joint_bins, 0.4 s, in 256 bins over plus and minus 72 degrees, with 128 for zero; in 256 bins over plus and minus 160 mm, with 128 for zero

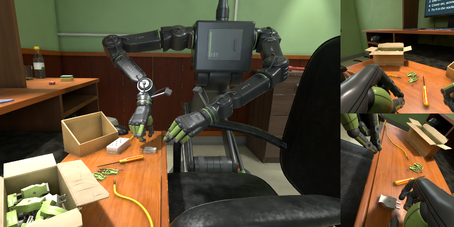R joints 45 81 -90 119 12 -44 103, 373 -356 37, 4 17 -98, 93 -35 -2, 24, tips 16 20 106, 16 74 107, 7 44 74, -10 40 66, -21 39 59. L joints 65 -10 -105 49 2 1 116, 495 -282 90, -14 -67 -73, -81 51 -31, 0, tips 14 -38 124, 18 -48 125, 6 -44 68, -10 -41 61, -21 -40 55. Torso joints 270. Camera 1155 -299 342, -97 4 -24, 4 100 1

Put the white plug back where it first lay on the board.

133 127 124 113 136 160 115 64 128 128 128 128 128 128 128 128 128 128 128 128 128 128 128 128 128 128 128 128 128 128 0 128 128 128 128 128 128 128 128 128 128 128 128 128 128 128 128
